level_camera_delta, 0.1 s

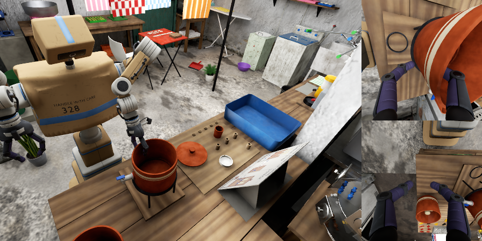R -497 599 449, 6 99 -9, 80 0 61, 37, tips 0 -27 146, 0 26 146. L -118 693 571, 23 94 -23, 68 -33 -66, 29, tips 0 23 146, 0 -23 146. Base. Camera 907, 6 65 76, 100 -9 0

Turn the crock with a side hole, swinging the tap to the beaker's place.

R500500500500500500499t500500500i500500500 L500500500500500500495t500495500i500504500
